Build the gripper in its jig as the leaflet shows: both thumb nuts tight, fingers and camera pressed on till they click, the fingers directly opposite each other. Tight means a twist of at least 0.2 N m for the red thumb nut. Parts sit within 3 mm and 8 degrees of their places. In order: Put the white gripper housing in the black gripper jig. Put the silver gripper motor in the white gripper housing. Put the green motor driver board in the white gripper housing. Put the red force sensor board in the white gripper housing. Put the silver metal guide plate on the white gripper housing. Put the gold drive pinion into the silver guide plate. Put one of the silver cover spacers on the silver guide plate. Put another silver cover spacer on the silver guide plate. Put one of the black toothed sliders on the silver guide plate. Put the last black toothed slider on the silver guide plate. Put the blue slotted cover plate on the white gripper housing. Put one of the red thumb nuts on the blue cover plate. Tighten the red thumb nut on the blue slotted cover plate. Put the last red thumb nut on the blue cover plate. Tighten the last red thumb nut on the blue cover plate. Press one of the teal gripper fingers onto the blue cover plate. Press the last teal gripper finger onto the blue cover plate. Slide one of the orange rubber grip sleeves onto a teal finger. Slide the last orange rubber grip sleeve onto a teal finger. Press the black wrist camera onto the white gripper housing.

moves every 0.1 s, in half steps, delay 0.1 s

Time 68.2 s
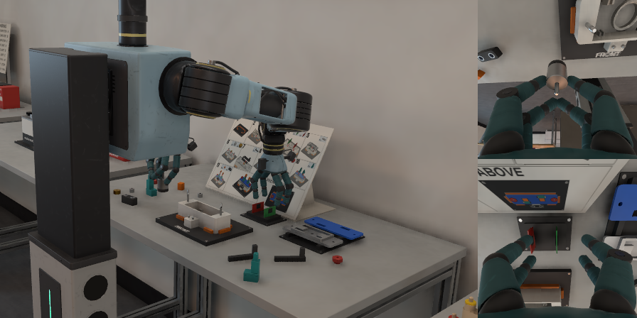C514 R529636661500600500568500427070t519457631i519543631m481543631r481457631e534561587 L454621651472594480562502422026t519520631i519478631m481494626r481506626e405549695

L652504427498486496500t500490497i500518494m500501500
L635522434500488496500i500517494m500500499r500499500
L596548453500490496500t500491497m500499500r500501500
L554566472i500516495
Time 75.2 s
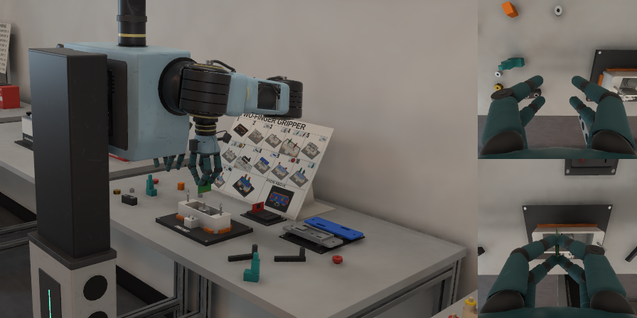C514 R478623651500600500568500427000t519494630i519506630m481506630r481494631e528556594 L450621688500600499568500427041t518529631i519472631m481472631r481528631e377546688

R481546491
R494528496
hold
hold
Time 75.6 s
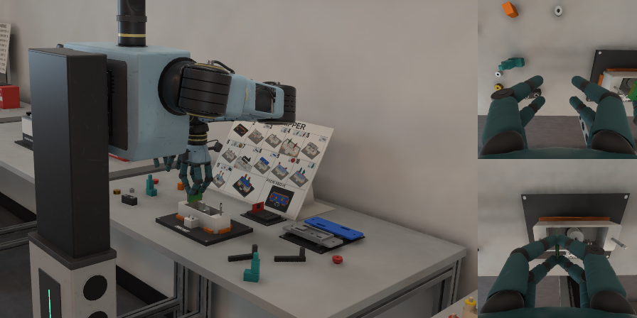C514 R475629650500600500568500427000t519494630i519506630m481506630r481494631e526558595 L450621688500600499568500427041t519529631i519472631m481472631r481528631e377546688

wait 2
R500502496
R502506496500500498500
R502510496498500498500
R500512496
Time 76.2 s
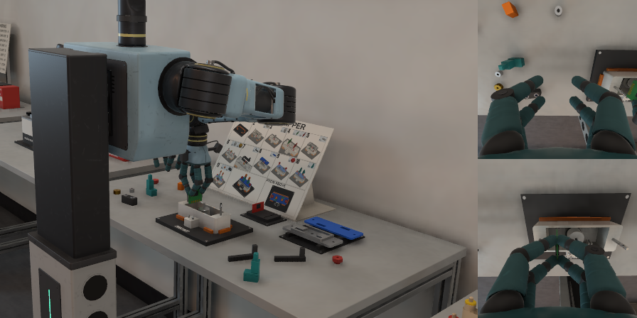C514 R475629650500600500568500427000t519494630i519506630m481506630r481494631e526559595 L450621688500600499568500427041t518529631i519472631m481472631r481528631e377546688

R500514496
R500514496
R500514498t500517491m500472481
R500514498
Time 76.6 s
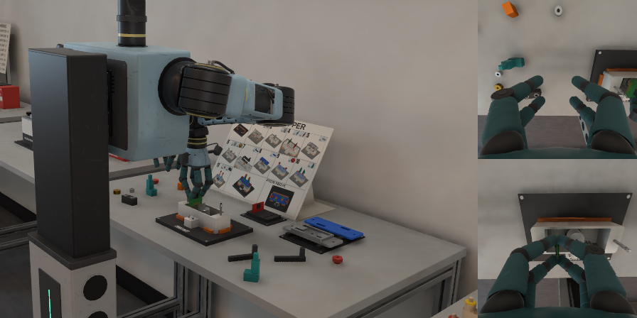C514 R475631650501600499568499427000t519494630i519506630m481506630r481494631e525560595 L450621688500600499568500427041t519529631i519472631m481472631r481528631e377546688

R500516498
R500516498
R500516496
R498514496
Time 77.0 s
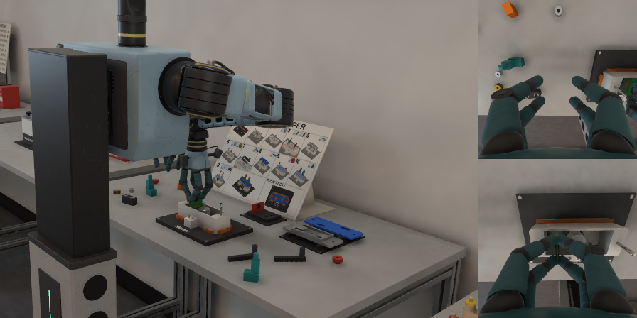C514 R475633650501600499568499427000t519494630i519506630m481506630r481494631e525560595 L450621688500600499568500427041t518529631i519472631m481472631r481528631e377546688

R498514496
R500514498
R500516498
R500516498
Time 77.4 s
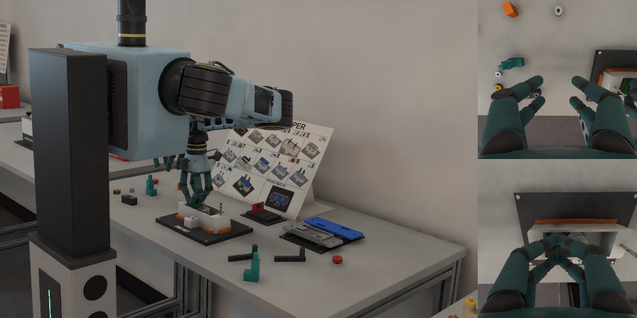C514 R475635650501600499568499427000t519494630i519506630m481506630r481494630e524562595 L450621688500600499568500427041t519529631i519472631m481472631r481528631e377546688

R500500498
R500500496
hold
hold
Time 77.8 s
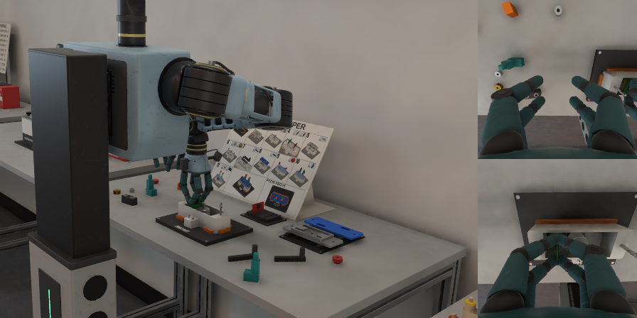C514 R475635650501600499568499427000t519494630i519506630m481506630r481494630e524562595 L450621688500600499568500427041t519529631i519472631m481472631r481528631e377546688

hold
hold
R500496498
R500492498
hold
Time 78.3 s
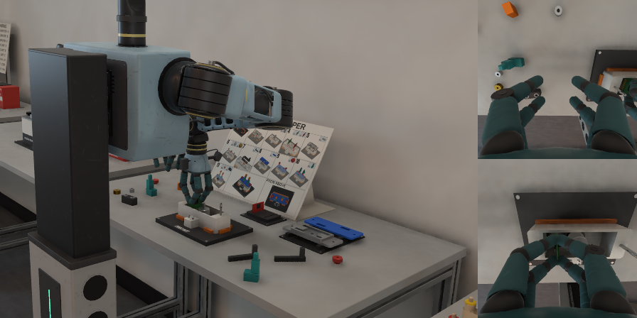C514 R475635650501600499568499427000t519494630i519506630m481506630r481494630e525562595 L450621688500600499568500427041t519529631i519472631m481472631r481528631e377546688

hold
hold
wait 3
R498502496498500498500
R498506496
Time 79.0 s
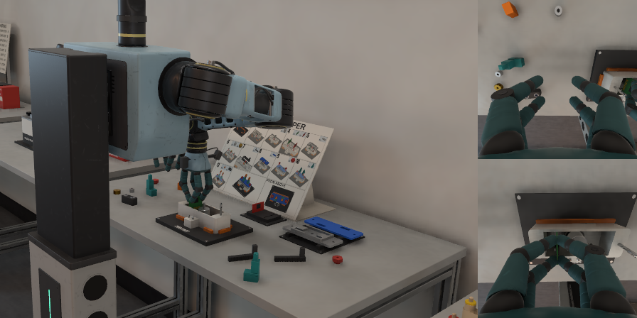C514 R475634650501600499568499427000t519494630i519506630m481506630r481494630e525561595 L450621688500600499568500427041t519529631i519472631m481472631r481528631e377546688

R498508496
R500512498
R500514498
R500514498
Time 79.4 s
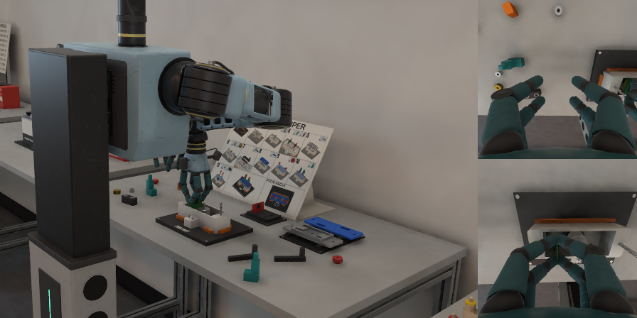C514 R475635650502600498568497427000t519494630i519506630m481506630r481494630e524561596 L450621688500600499568500427041t519529631i519472631m481472631r481528631e377546688

R500500496
hold
hold
R500502498
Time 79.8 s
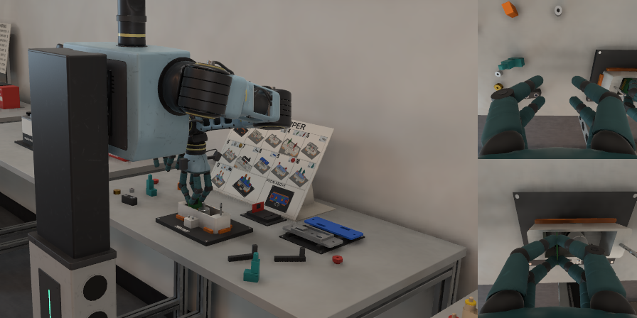C514 R475635650502600498568497427000t519494630i519506630m481506630r481494630e524561595 L450621688500600499568500427041t518529631i519472631m481472631r481528631e377546688

hold
hold
R500496498
R500492498
hold
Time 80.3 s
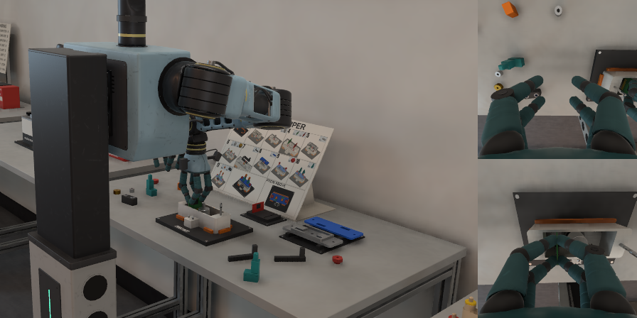C514 R475635650502600498568497427000t519494630i519506630m481506630r481494630e524561596 L450621688500600499568500427041t518529631i519472631m481472631r481528631e377546688

hold
hold
hold
hold
hold
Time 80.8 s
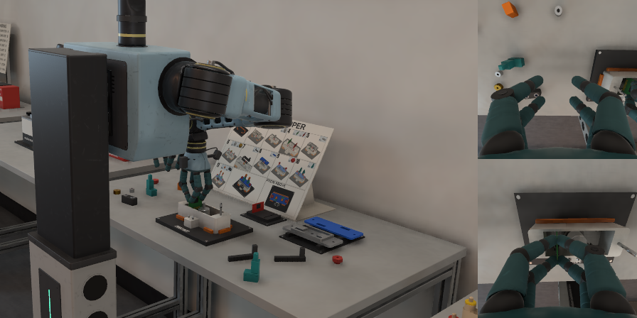C514 R475634650502600498568497427000t519494630i519506630m481506630r481494630e524561596 L450621688500600499568500427041t519529631i519472631m481472631r481528631e377546688

R502502496
R502504496502500502500
R502508496
R500512498
R498514498500500500500
R498514498
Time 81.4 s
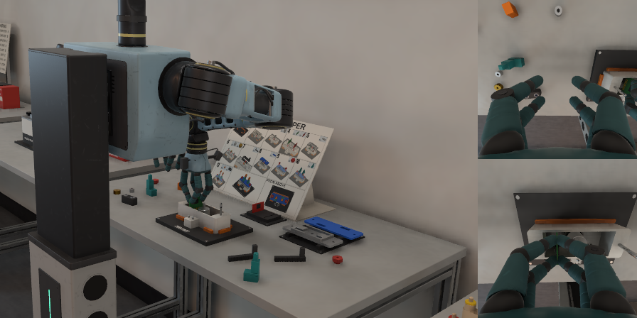C514 R476635650501600499568499427000t519494630i519506630m481506630r481494630e524562595 L450621688500600499568500427041t518529631i519472631m481472631r481528631e377546688

R500502498500500500500
R500500496
hold
hold
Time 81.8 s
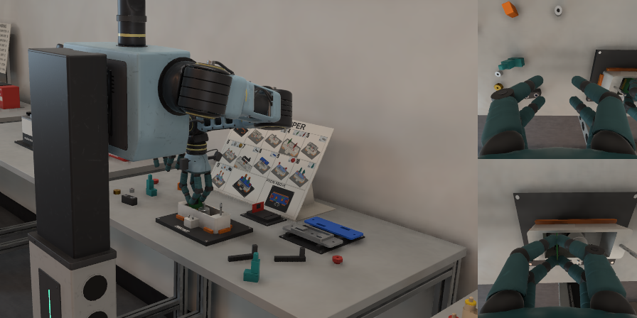C514 R475635650501600499568498427000t519494630i519506630m481506630r481494630e524562595 L450621688500600499568500427041t518529631i519472631m481472631r481528631e377546688

hold
hold
R500496498
R500492498
hold
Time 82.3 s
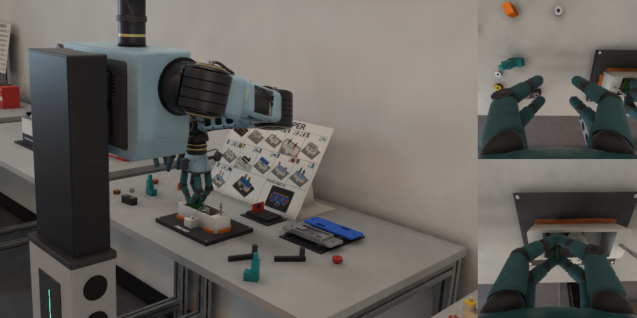C514 R475635650501600499568498427000t519494630i519506630m481506630r481494630e525561595 L450621688500600499568500427041t519529631i519472631m481472631r481528631e377546688

hold
hold
Rt500516491r500529479
hold
hold
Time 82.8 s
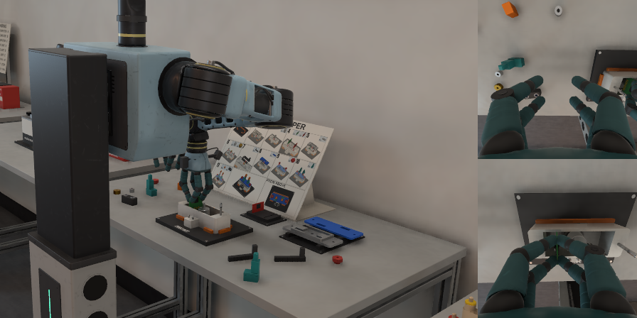C514 R476634650501600499568498427000t519494630i519505630m481506630r481494630e525561595 L450621688500600499568500427041t519529631i519472631m481472631r481528631e377546688

hold
R498500498500500498500
R498502498
R498508498
R498512498
R500514498
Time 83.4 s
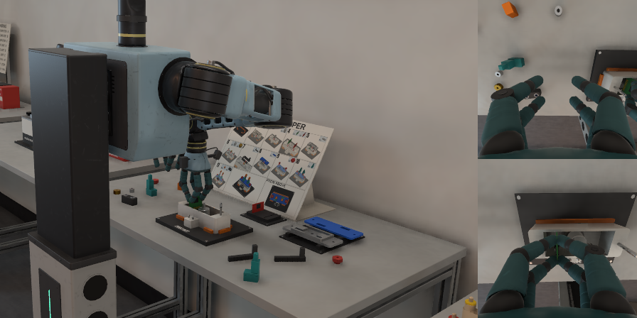C514 R475635650502600498568498427000t519494630i519505630m481506630r481494630e524561595 L450621688500600499568500427041t518529631i519472631m481472631r481528631e377546688

R500514498
R500514498
R500514498
R500514496
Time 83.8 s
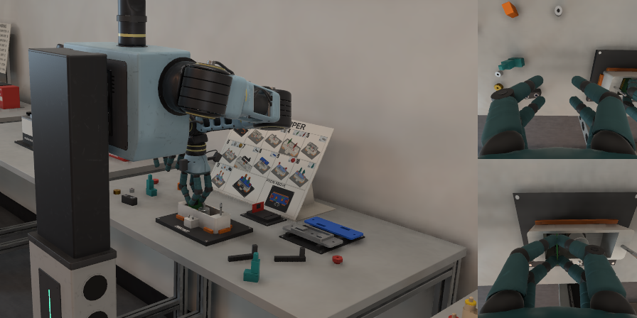C514 R475637650502600499568498427000t519494630i519505630m481506630r481494630e523562596 L450621688500600499568500427041t519529631i519472631m481472631r481528631e377546688

R500512496
hold
R500506498
R500504498
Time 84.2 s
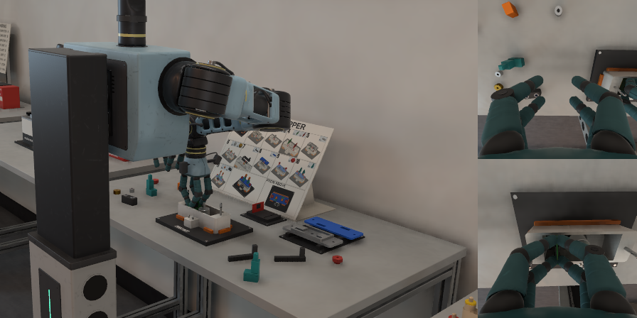C514 R475638650502600498568498427000t519494630i519505630m481506630r481494630e523563595 L450621688500600499568500427041t519529631i519472631m481472631r481528631e377546688

hold
hold
R500502498t500508496i500485492m500485492r500516491 L521506492t500489500i500512500m500512500r500488500
R500500498t501500500i500500501m500499500r500499500 L541510485
Rt500498500i500502500m500502500r500498500 L564514481t500492500i500508500m500508500r500492500
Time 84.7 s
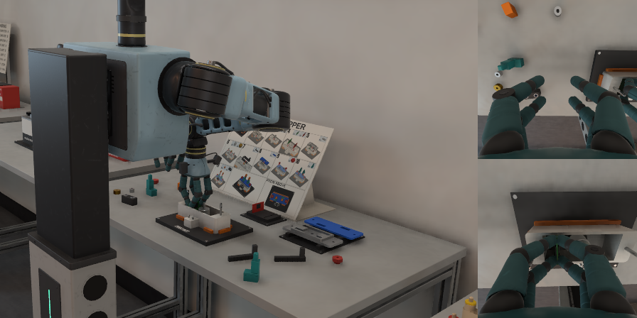C514 R475638650502600499568498427000t519493630i519506630m481506630r481494630e523563595 L451621688500600499568500427031t518524631i519476631m481477631r481524631e377546688

R500496498t500496500i500504500m500504500r500496500 L574516477t500495498i500509497m500509497r500491497
R500480498t500494500i500507499m500507500r500494500 L578518476t500497500i500503500m500502500r500498500
R502460498t500493501i500508500m500507500r500493500 L580518474t500493498i500511496m500511496r500489496
R506436494500498500500t500496501 L582518474t500487496i500519492m500519492r500480492
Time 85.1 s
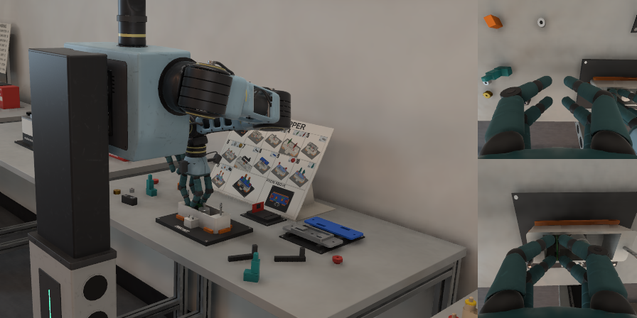C514 R475636650502600499568498427009t519487630i519512630m481513631r481488631e524561596 L464624685499600499568500427013t518515630i519486630m481486630r481514630e392547694

R519424489500492500500r500497500 L582518474t500499500i500503500m500503500r500497500
R556442476500468500500i500501500m500501500 L584518474t500505502i500493503m500493503r500508503
R601472461500444500500 L584520472t500507503r500510504
R636504448500424502500 L586520472i500492503e590506497
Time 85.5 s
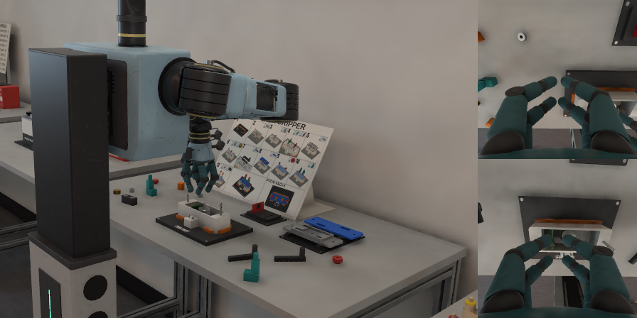C514 R482626648502600499577498436014t519485631i519515631m481515631r481485631e531556592 L477627682499600499568500427011t518515630i519488630m481487630r481513630e406549695

R655522441500414502500 L586520472
R659532440500412502500 L586518472
R659534440500410500500 L584518474
R657536440500410500500 L582518474
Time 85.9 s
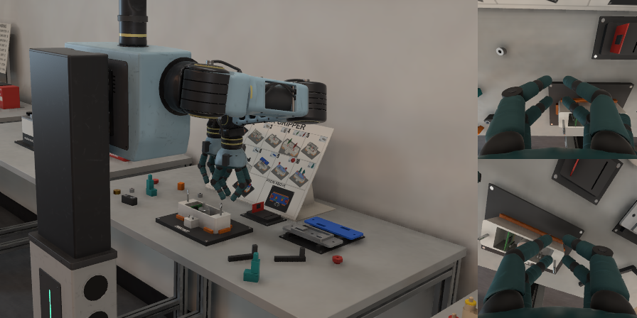C514 R506630640501600500597500477014t519485631i519515631m481515631r481485631e544554577 L491630678499600499568500427015t518516631i519484631m481485631r481516631e420551694

R659536440500410500500 L582520474
R659536440498410500500 L582520474
R659536440498410500500 L582520474
R657536440498412500500 L582518476
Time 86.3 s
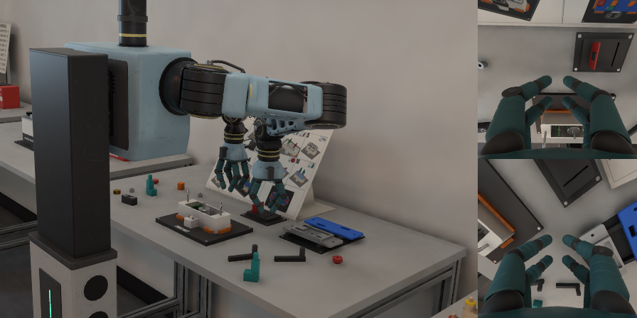C514 R531635631500600500597500525014t519485631i519515631m481515631r481485631e552554562 L504633675499600499568500427015t518516631i519484631m481485631r481516631e433554690

R651534443500414500500 L578518476
R628530451500426500500 L568516479
R599524459500442500500 L555514482
R562514475500464498500 L545512485
